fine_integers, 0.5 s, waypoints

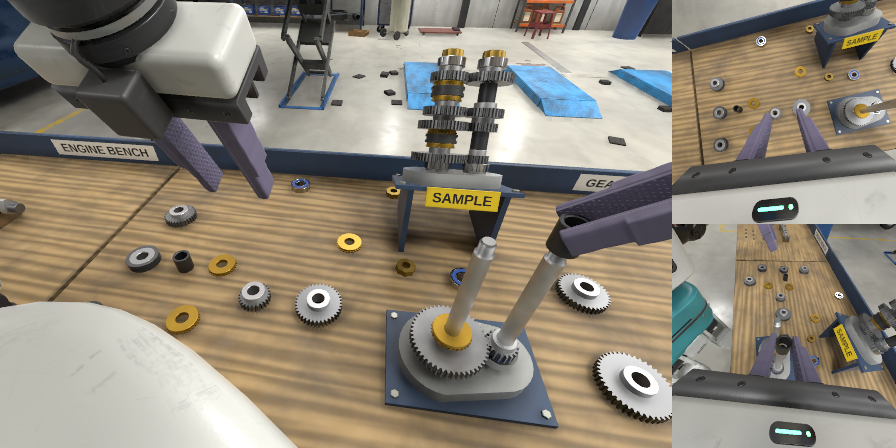R 447 32 263, -22 70 -68, 95 30 0, 28. L 285 314 275, 40 21 -89, 46 -89 0, 47. Base. Head 40 40. Camera 135 55 454, 58 49 -64, 65 -76 0
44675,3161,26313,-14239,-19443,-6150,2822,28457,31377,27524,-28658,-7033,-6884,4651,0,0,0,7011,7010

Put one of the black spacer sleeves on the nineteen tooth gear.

44630,3166,17144,-14246,-19422,-6156,0,28488,31379,27535,-28644,-7033,-6897,4651,1,0,-3,7007,7011
